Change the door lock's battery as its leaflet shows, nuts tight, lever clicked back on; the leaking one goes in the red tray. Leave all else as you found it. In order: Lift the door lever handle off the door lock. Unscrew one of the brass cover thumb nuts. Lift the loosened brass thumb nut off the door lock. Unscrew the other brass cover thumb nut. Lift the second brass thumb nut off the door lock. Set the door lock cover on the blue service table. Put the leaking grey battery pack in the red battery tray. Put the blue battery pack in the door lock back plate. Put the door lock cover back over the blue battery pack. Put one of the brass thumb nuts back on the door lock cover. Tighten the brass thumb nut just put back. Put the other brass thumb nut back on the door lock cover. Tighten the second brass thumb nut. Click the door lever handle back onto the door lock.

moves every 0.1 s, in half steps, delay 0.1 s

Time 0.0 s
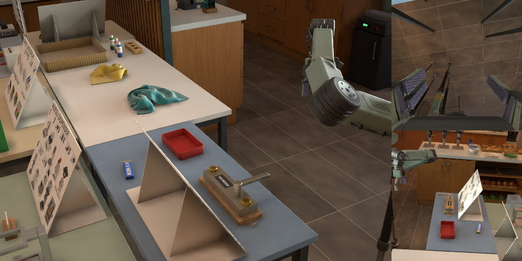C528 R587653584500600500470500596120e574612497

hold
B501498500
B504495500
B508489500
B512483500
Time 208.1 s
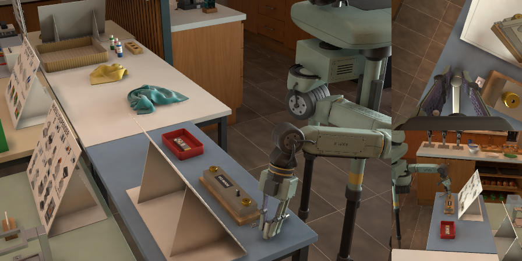C528 R535693480481595475422500562023e634650512

R500460500
R500432502
R497410508502502498500
R485410524507510495500
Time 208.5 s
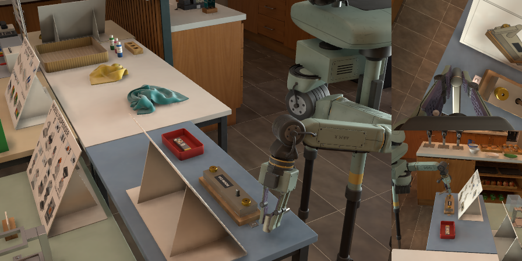C528 R535682480481595475422500562022e633643512

R472420547511520491500
R459452567514528486500
R449478580516532482500
R444496588519536478500
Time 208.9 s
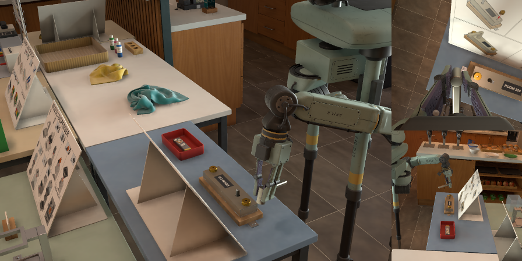C528 R528668491485598486433501574022e622633506

R448504586517536478500e419462471
R456518575513530481500e432456483
R466528558510522487500e447472489
R479534534507514493500
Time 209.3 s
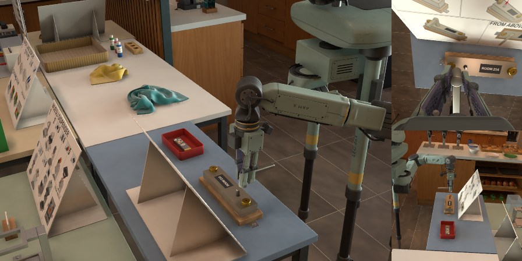C528 R518670508498600498452501588022e607626502

R493528509
R500516500
R502504500500500500500
hold
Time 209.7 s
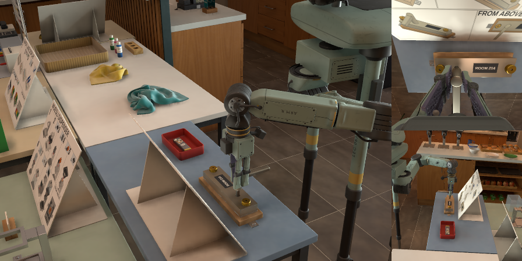C528 R516675511500600500455500590022e606628501

R500500500
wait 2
R500508500500502500500
R500518500
R500524500500502498500
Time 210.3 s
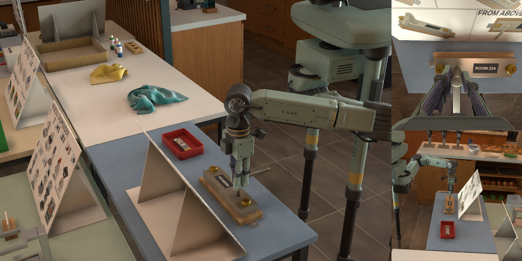C528 R516677511500600500456500590022e606629501

R500524500
R498522500
R500522502
R500520500
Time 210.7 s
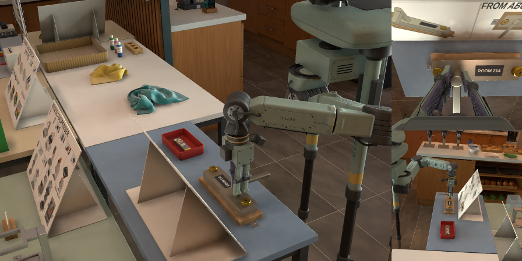C528 R516681511501600500457500590022e605631500

R500526500
hold
R498522500
hold
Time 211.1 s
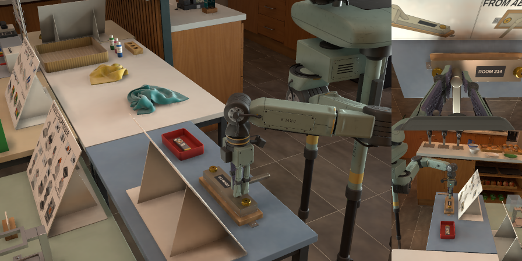C528 R517682511500600500457500590022e605631500

hold
R498512500
R498504500
R498498500
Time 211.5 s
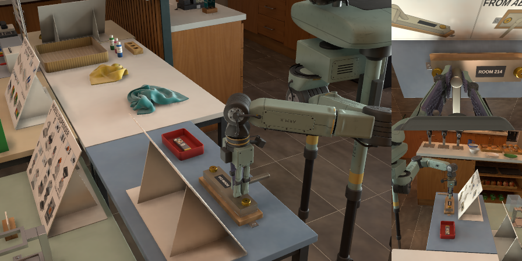C528 R517682511501600500457500590022e605631500

R498492500
R498490500
hold
R498490500500500502500
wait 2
R498492500500500502540
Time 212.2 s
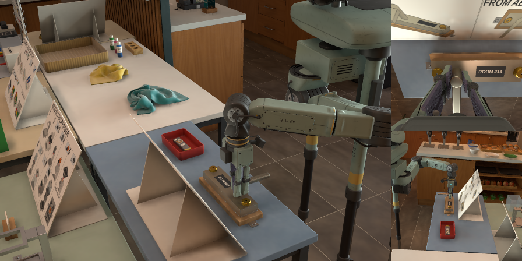C528 R517682511501600500457500590022e605631500

R498492500500500502540
R500498500500500500540
R500504500500500500540
R500504500500500500540
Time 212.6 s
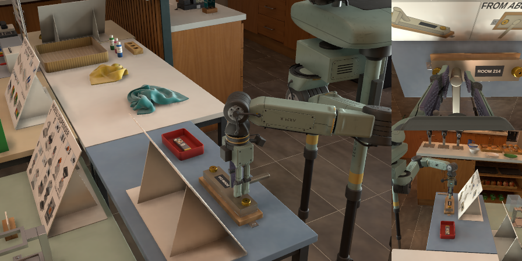C528 R516681511500600500457500590042e605631500

R500500500500500500540
R500482500500500500540
R500458500500500500540
R502428502500500500540
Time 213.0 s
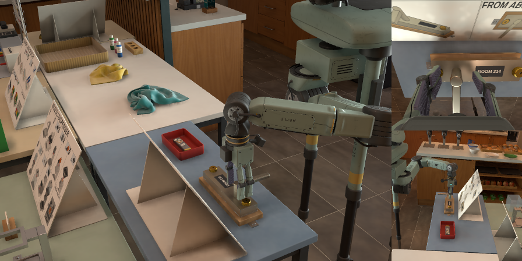C528 R516679511500600500457500590077e605629501

R507406509500500500538
R524408529e514450520
R542428550
R554454564
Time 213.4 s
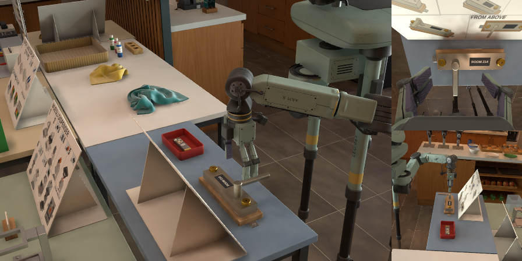C528 R520661515500600500457500590112e608620504

R556478566
R546490552
R530496534
R514500516
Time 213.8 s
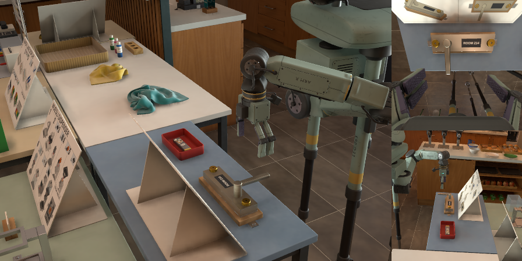C528 R530656526499600499457501590120e615619508

R505502507
hold
hold
hold
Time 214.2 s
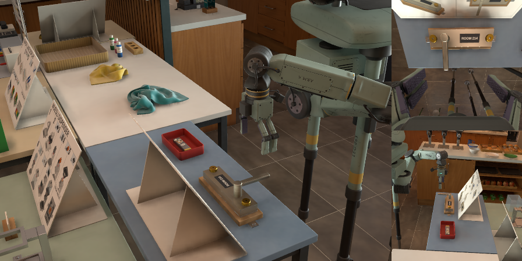C528 R531656528500600500457500590120e616619508

hold
hold
hold
hold
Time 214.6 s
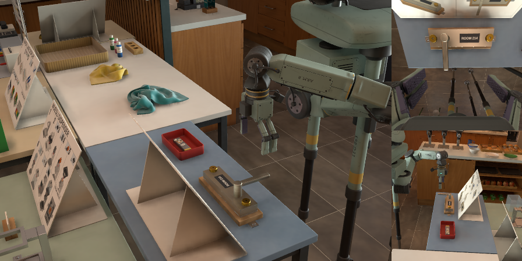C528 R531656528500600500457500590120e615619508

hold
hold
hold
hold
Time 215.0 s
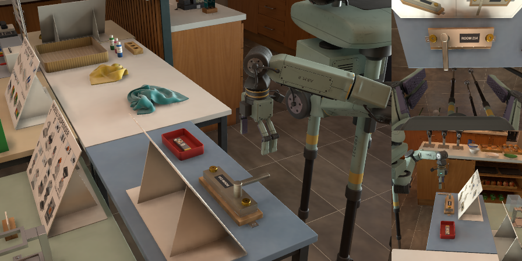C528 R531656528500600500457500590120e615619508

done
